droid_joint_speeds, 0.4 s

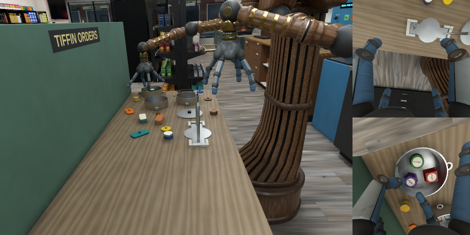R joints 30 85 -104 61 93 -74 -88, 854 -256 86, 1 0 -100, -48 88 0, 45, tips 0 -32 179, 146 0 158, 0 32 179, -146 0 158. L joints 106 79 -78 133 90 -106 169, 377 538 278, 0 0 -100, 79 -61 0, 195, tips 0 110 179, 110 0 179, 0 -110 179, -110 0 179. Torso joints 346. Base. Camera 564 1531 537, 4 -93 -38, -100 -2 -5

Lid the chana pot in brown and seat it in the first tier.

[0.00, 0.01, 0.00, 0.01, 0.01, 0.00, 0.01, 0.77, 0.000, 0.000, 0.000, 0.000, 0.000, 0.000, 0.000, 0.000, 0.000, 0.000, 0.000, 0.000, 0.00, 0.00, 0.00, 0.00, 0.00, 0.00, 0.00, 0.00, 0.000, 0.000, 0.000, 0.000, 0.000, 0.000, 0.000, 0.000, 0.000, 0.000, 0.000, 0.000, 0.000, 0.000, 0.000, 0.000]
